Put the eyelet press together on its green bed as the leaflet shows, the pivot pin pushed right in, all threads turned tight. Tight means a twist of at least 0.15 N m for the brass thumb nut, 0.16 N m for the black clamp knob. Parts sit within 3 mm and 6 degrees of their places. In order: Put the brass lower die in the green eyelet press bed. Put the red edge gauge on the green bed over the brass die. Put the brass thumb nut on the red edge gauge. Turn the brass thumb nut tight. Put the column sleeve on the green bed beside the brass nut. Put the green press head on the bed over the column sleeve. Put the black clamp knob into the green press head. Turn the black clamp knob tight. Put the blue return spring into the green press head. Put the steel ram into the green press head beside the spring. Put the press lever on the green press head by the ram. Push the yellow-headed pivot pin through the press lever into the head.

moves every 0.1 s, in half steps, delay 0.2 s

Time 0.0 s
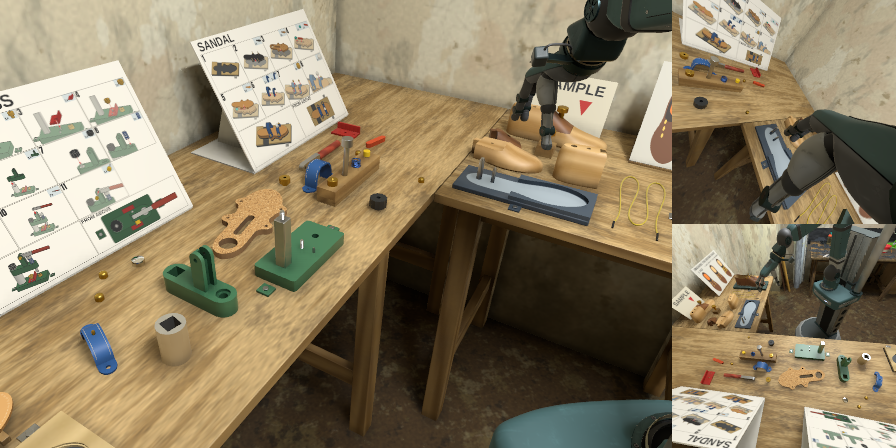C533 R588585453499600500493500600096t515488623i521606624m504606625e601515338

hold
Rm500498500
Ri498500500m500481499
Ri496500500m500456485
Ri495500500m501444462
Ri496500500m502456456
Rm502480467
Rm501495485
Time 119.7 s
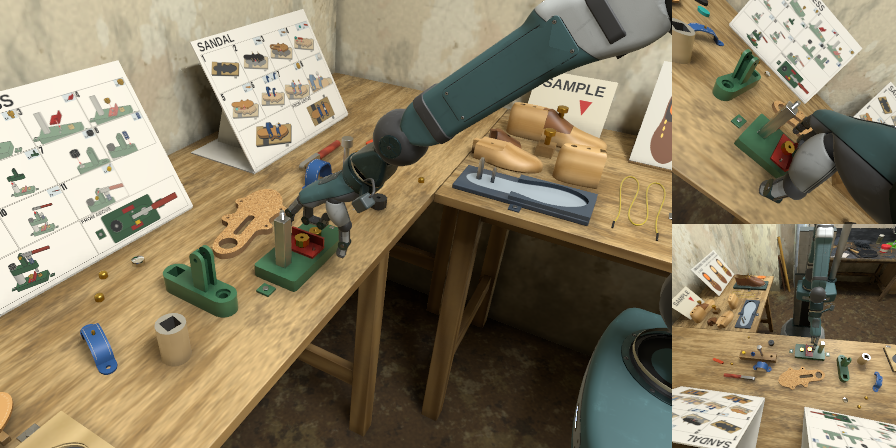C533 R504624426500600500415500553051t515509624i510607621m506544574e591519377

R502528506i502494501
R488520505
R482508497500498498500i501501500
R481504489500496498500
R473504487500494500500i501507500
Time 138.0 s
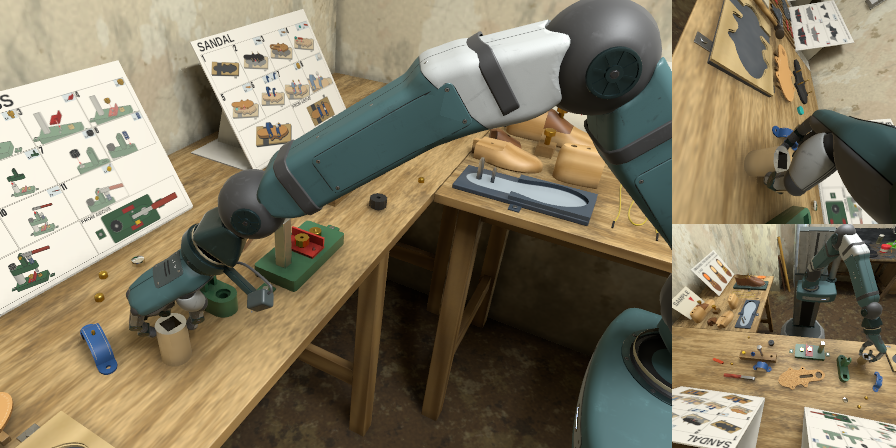C533 R453627378491595531405500470020t515521624i515571625m507543572e561533366

Rm500500497
Rm500500497
Rt501512498m500500497
hold
R500500502494508498500m500500497
R498500504482522497500
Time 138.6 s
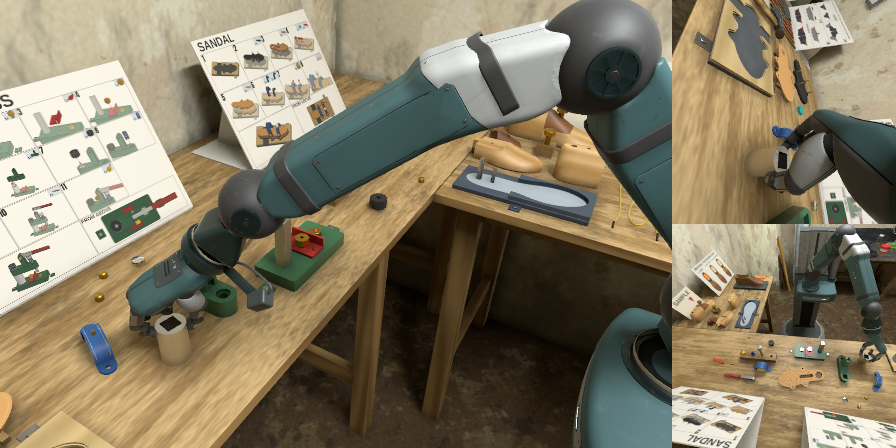C533 R453627378491595531405500470020t515521624i515570625m507543567e561533366

R498500506474534495500
R498500506470538496500m500501498
R498500504470540498500
R500500504470540500500
R500500506470542502500
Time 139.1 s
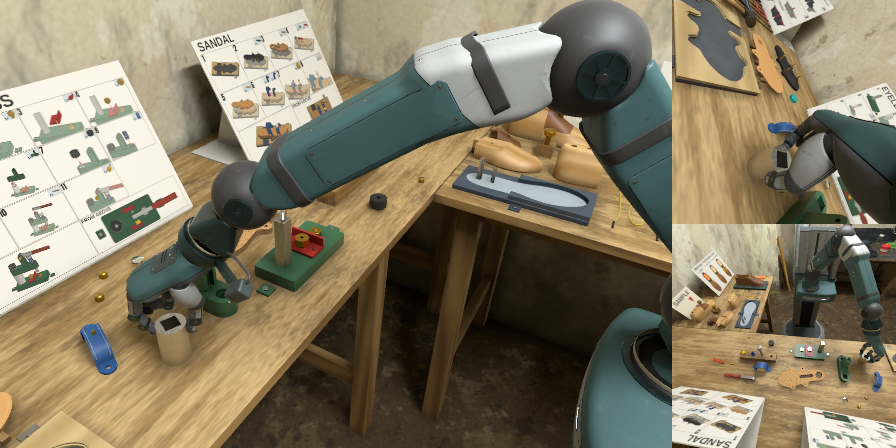C533 R453627378500600510400500500021t514521624i515570625m507544564e560534368

R500500508470542505500
R502500506472540507500
R504502504472538509500
R504502504473538511500
R504502504473536513500
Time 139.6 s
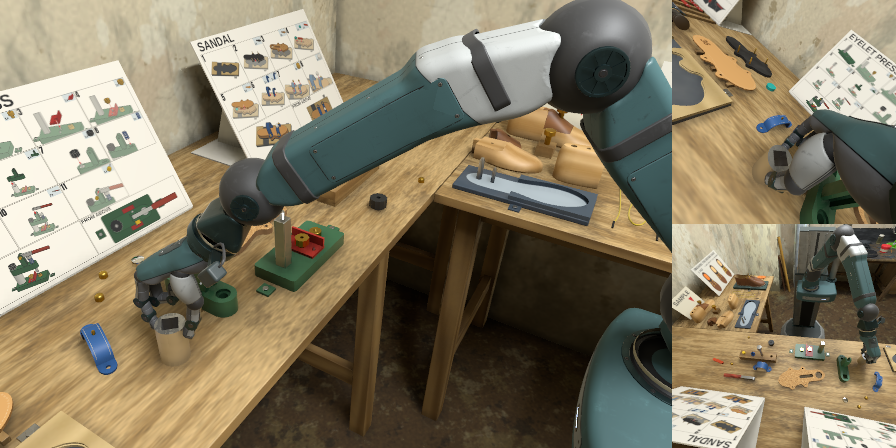C533 R453627379493598483407500537021t514521624i515570625m507544563e561533369

R504502504475534515500
R504502504475532515500
R506502504477530517500
R506504504477526519500
R502502502489514511500
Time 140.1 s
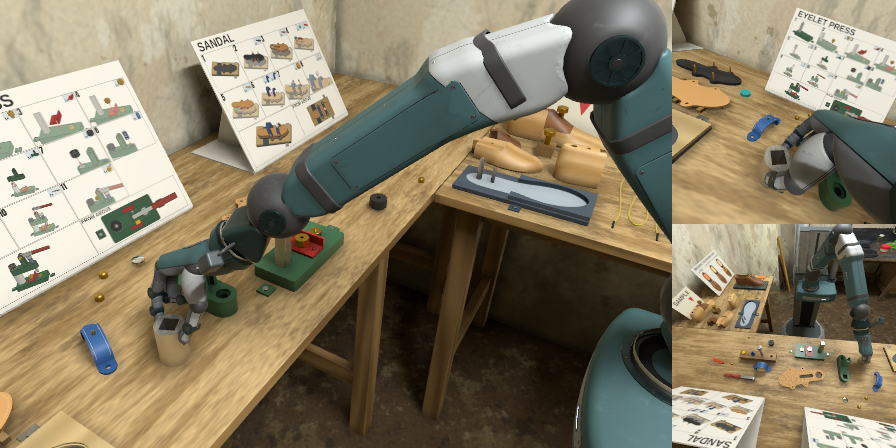C533 R454627379471590466423500564021t515521624i515570625m507544563e564531369

R498500500506494494500
R496500498513484487500
hold
R500500500
hold
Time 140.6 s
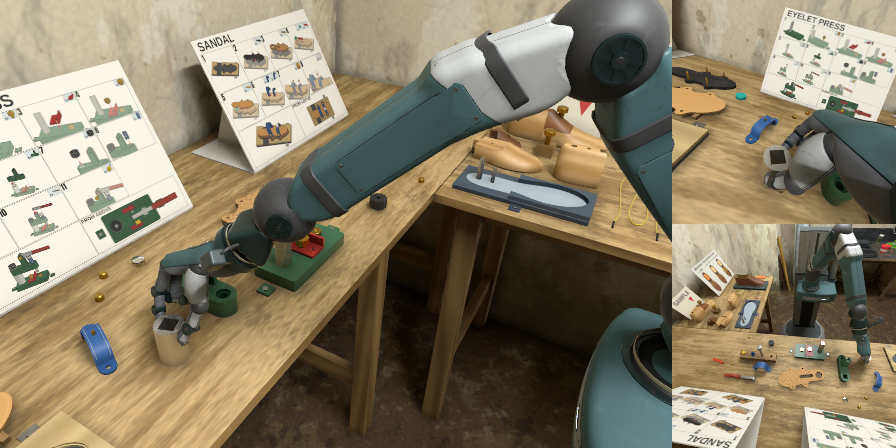C533 R453627379472590466423500564021t515521624i515570625m507544563e564531369

hold
R500500500
R500496500t501515497i502487497m500501499
R500474502t501520495i502483495
R502448504t502520495i503482495
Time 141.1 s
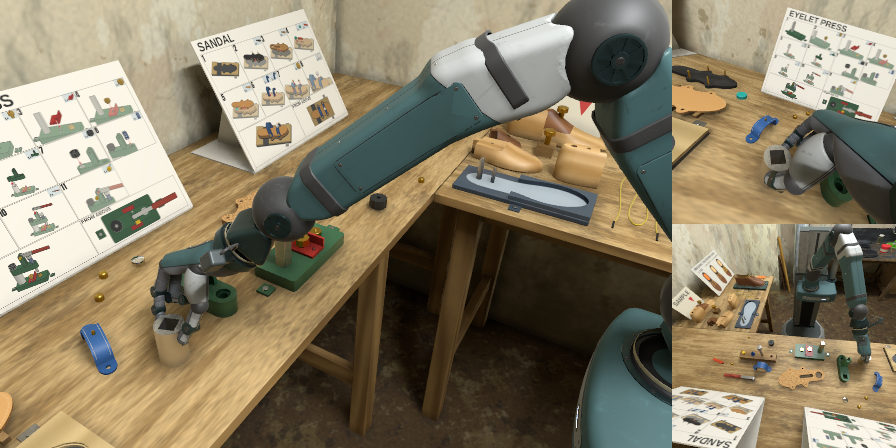C533 R454627379472590466423500564021t515521624i515570625m507544563e564531369

R508424510500502500500t502521495i502481495
R515408517
R524402531500506500500i502481495
R534404546500510500500t502520495
R547416564500512500500
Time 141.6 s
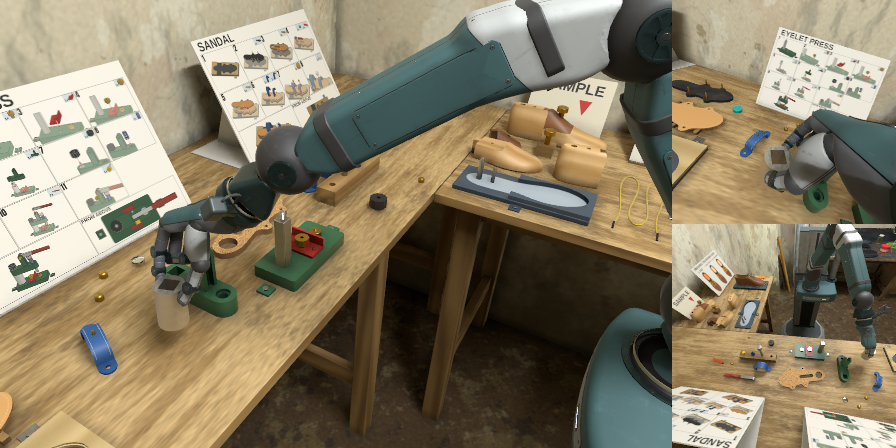C533 R457607383471590467425500566020t515522624i514570625m507545563e575524369

R556430573500516500500
R562450583500518500500
R565466591500520500500
R567484593500520498500
R567498591500520498500
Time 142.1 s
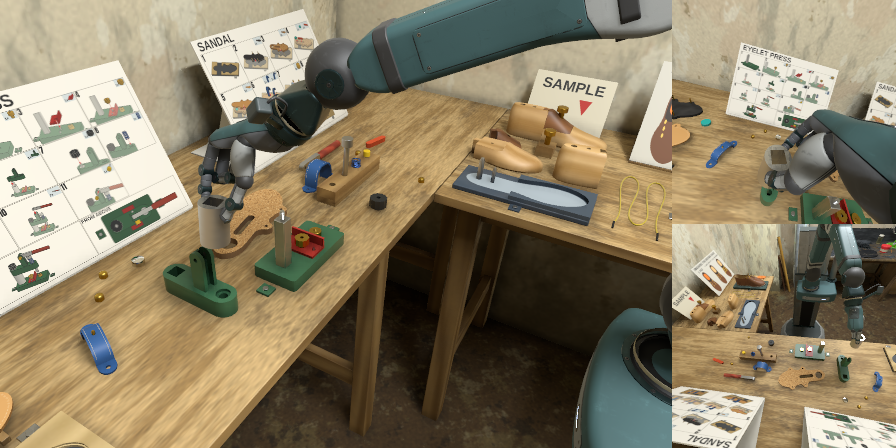C533 R472590403466590472436500576020t515522624i515570625m507545563e590518370

R558514579500518500500
R549524568502516500500
R537530552502512500500
R526530537500508498500
R513520519500504498500
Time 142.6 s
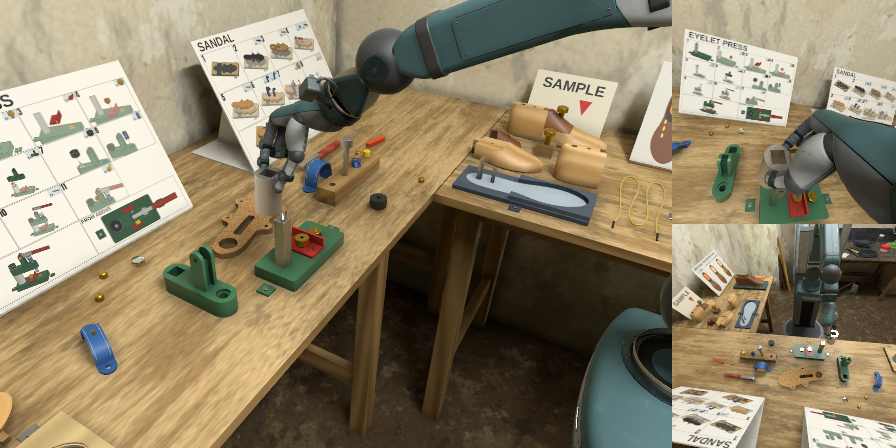C533 R486594422462590477448500585020t515522624i515570625m507545563e596517371

R506508508
hold
hold
hold
R500498500
hold
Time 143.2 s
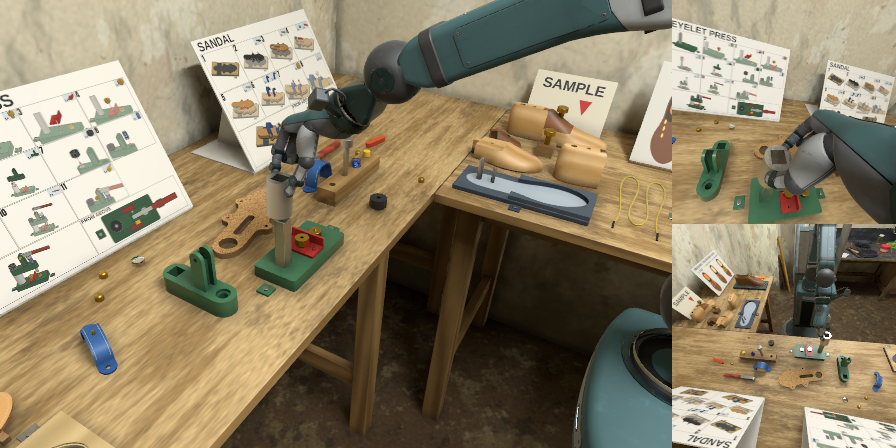C533 R487597424463590478450500586020t515522624i515570625m507545563e595517372

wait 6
R504504502498504502500
R508508504498506504500
R506510504
R502512502
R500512500
R500510498
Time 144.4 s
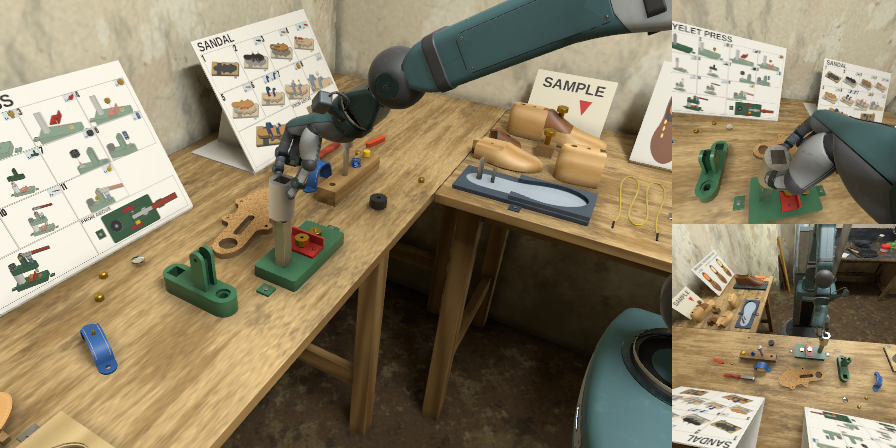C533 R488598425460589478452500588020t515522624i515570625m507545563e595517372

R498508496
R496508496500500500500
R496506498
hold
hold
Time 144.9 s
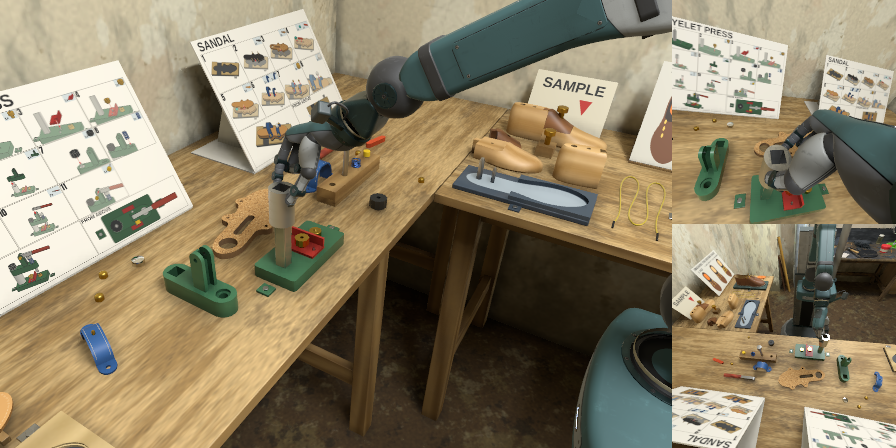C533 R488601424460589478451500587020t515522624i515570625m507545563e594517373

hold
R500520500
R500542500
R500554500500500500500
R500554498
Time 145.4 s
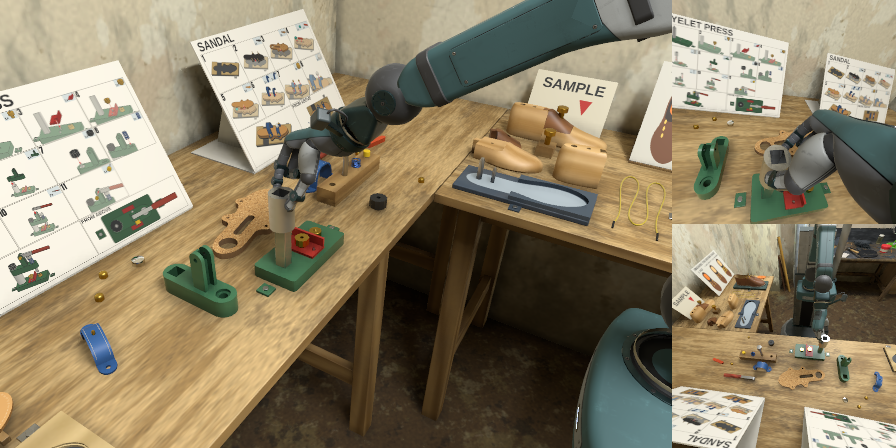C533 R488606424460589478451500587020t515522624i515570625m507545563e592518374

R500554500t500520495
R500552500
R498544500
R498534500
R500520500
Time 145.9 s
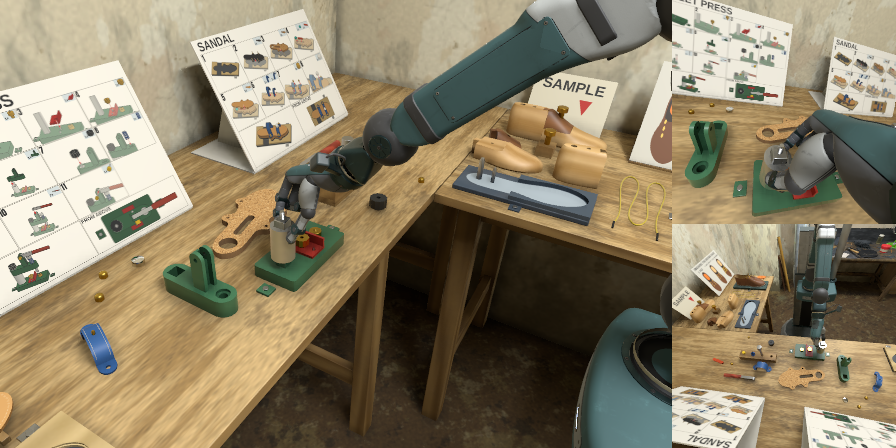C533 R488620424460589478451500587020t514522624i515570625m507545563e586521378

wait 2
Rt501516497i502486497
Rt501505499i501495499
Rt500499500i500501500
Rt500497500i500503500
Rt500495500i500505500
Rt500492500i500510500m500499505
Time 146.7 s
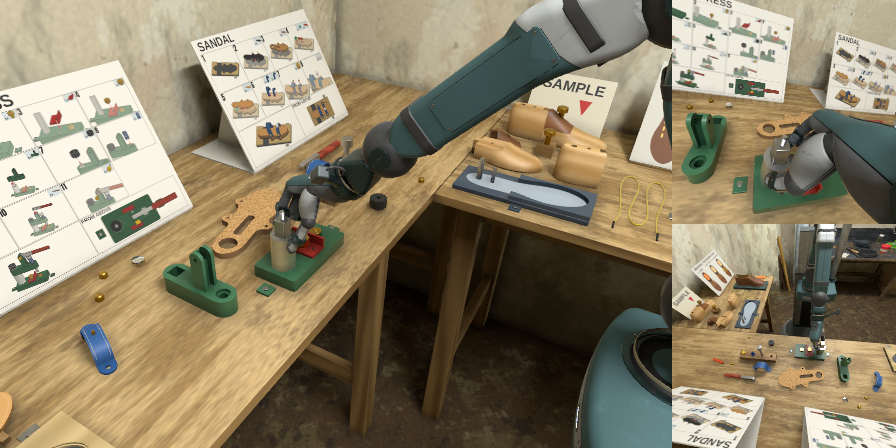C533 R488622424460589478451500587024t514520624i515571625m507545563e585521378

Rt501493500i500508500m500498507
Rt501496500i500505500m500499508
Rt501500500m500500507
hold
Rm500500503
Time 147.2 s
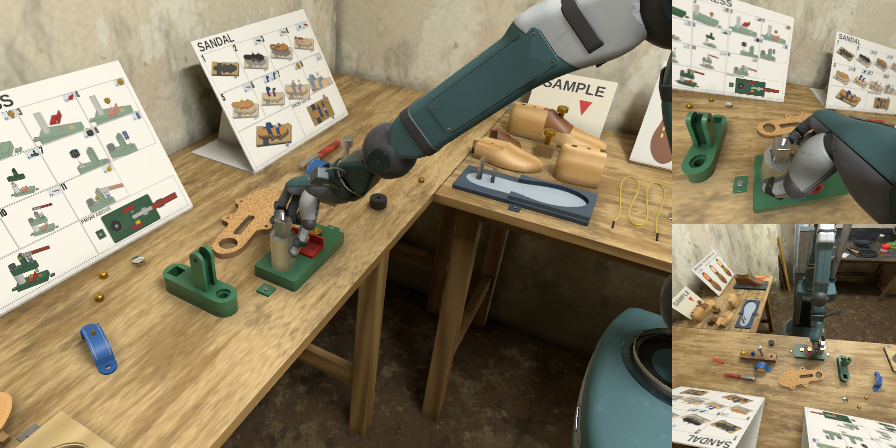C533 R488622424460589478451500587034t515513624i515580625m507544571e585521378

hold
hold
R498472500t500503500i500497500
R494440498502496498500t501509499i501491499m500500499
R481416489508486494500t500504500i500496500m499500500
R463408482513476487500t501511499i501490499m500500498
